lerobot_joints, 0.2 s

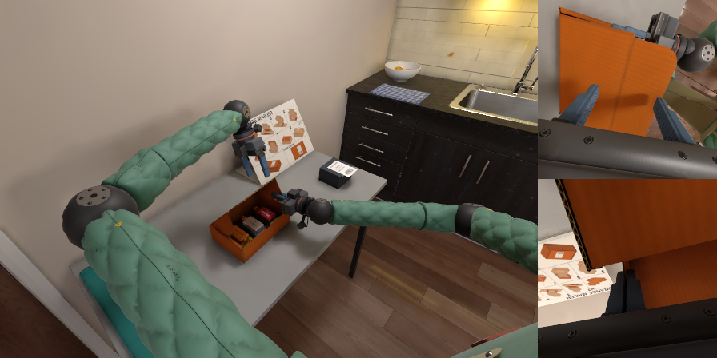R joints 50 35 -69 108 -11 -45 72, 868 -5 116, 90 39 -18, -39 92 3, 2. L joints 98 29 -97 81 -63 93 -13, 844 70 264, -32 -14 -94, -84 -41 35, 78. Torso joints 670. Base. Camera 130 330 816, 73 -31 -61, -41 -91 -4
{"right_j1.pos": 49.8, "right_j2.pos": 35.0, "right_j3.pos": -68.7, "right_j4.pos": 108.1, "right_j5.pos": -11.2, "right_j6.pos": -44.6, "right_j7.pos": 72.4, "right_grip.pos": 2, "left_j1.pos": 97.7, "left_j2.pos": 28.7, "left_j3.pos": -96.7, "left_j4.pos": 80.8, "left_j5.pos": -63.2, "left_j6.pos": 92.8, "left_j7.pos": -12.7, "left_grip.pos": 71, "t1.pos": 670.2, "forward.pos": 0.0, "left.pos": 0.0, "turn_left.pos": 0.0}

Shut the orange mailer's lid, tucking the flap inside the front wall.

{"right_j1.pos": 49.6, "right_j2.pos": 35.2, "right_j3.pos": -68.5, "right_j4.pos": 108.1, "right_j5.pos": -11.2, "right_j6.pos": -43.8, "right_j7.pos": 72.8, "right_grip.pos": 0, "left_j1.pos": 97.1, "left_j2.pos": 28.5, "left_j3.pos": -97.7, "left_j4.pos": 80.0, "left_j5.pos": -64.0, "left_j6.pos": 91.4, "left_j7.pos": -13.7, "left_grip.pos": 71, "t1.pos": 670.4, "forward.pos": 0.0, "left.pos": -0.1, "turn_left.pos": 0.0}
